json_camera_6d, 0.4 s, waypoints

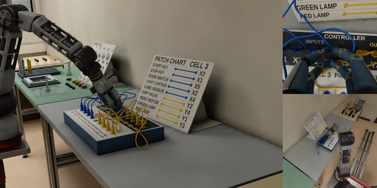R -115 51 1602, 45 79 42, 51 16 -85, 1, tips 19 -7 146, 18 10 146, -18 5 146, -18 -5 146. Base. Camera 510, -6 -97 -23
{"arm": {"position": [-0.115, 0.051, 1.602], "rotation": [0.735, -0.596, 0.324, 0.506, 0.164, -0.847], "gripper": 0.001, "thumb": [0.019, -0.007, 0.146], "index": [0.018, 0.010, 0.146], "middle": [-0.018, 0.005, 0.146], "ring": [-0.018, -0.005, 0.146]}, "base": [0.000, 0.000, 0.000]}

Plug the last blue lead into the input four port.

{"arm": {"position": [-0.115, 0.069, 1.607], "rotation": [0.738, -0.593, 0.321, 0.507, 0.173, -0.844], "gripper": 0.000, "thumb": [0.018, 0.005, 0.140], "index": [0.018, -0.007, 0.138], "middle": [-0.018, -0.012, 0.138], "ring": [-0.018, 0.012, 0.137]}, "base": [0.000, 0.001, 0.000]}
